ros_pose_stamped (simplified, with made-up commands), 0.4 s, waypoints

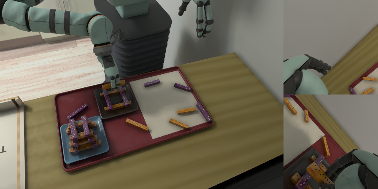R 403 -250 929, 0 0 -100, 100 -7 0, 10, tips 14 28 104, 18 50 105, 3 51 105. L 489 -51 1186, 0 0 -100, -100 0 0, 81, tips 13 10 103, 18 -89 104, 3 -89 105. Camera 858 -378 1497, -53 28 -80, 42 91 5
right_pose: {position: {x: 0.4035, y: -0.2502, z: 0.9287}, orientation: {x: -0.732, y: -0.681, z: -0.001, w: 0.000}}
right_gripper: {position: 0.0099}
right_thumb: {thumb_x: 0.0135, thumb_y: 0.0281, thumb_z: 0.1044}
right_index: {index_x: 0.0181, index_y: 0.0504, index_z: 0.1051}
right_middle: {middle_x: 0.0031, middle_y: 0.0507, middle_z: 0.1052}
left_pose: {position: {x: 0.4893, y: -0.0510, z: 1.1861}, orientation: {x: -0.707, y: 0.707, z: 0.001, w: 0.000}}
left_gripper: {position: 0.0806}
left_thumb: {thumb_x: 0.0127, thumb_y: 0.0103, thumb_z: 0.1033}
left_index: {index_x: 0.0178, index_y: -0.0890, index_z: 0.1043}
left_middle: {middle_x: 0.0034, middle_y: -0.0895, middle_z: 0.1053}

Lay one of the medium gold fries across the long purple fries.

right_pose: {position: {x: 0.4041, y: -0.2537, z: 0.9235}, orientation: {x: -0.735, y: -0.678, z: 0.001, w: -0.002}}
right_gripper: {position: 0.0000}
right_thumb: {thumb_x: 0.0138, thumb_y: 0.0345, thumb_z: 0.1020}
right_index: {index_x: 0.0175, index_y: 0.0450, index_z: 0.1041}
right_middle: {middle_x: 0.0032, middle_y: 0.0485, middle_z: 0.1044}
left_pose: {position: {x: 0.4894, y: -0.0502, z: 1.1868}, orientation: {x: -0.707, y: 0.707, z: 0.001, w: 0.000}}
